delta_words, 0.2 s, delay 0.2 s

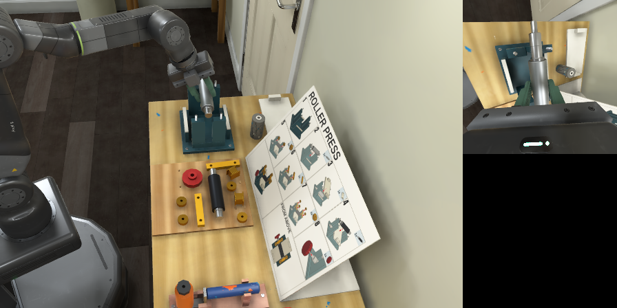R -32 785 850, 38 92 5, 92 -38 12, 33. Base. Camera 937, 4 77 63, 100 -5 0

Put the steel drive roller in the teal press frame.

R down 9 away 2 ccw 1 close 33 B500500500
